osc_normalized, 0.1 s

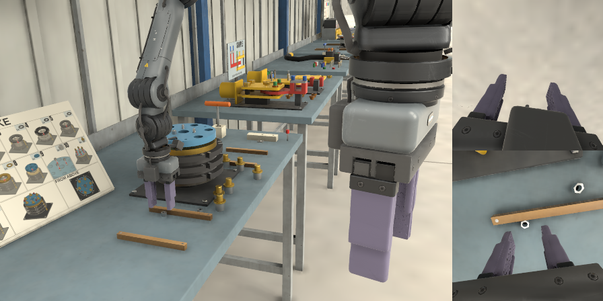R 244 -553 43, -1 0 -100, -33 94 0, 42. L 600 129 332, 0 0 -100, -100 -9 0, 64. Base. Camera 927 234 523, -73 -60 -32, -63 78 -3

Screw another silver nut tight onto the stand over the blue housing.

[-0.003, -0.008, -0.052, -0.011, -0.007, -0.024, 0.51, 0.000, 0.000, 0.000, 0.000, 0.000, 0.000, -0.36, 0.000, 0.000, 0.000]
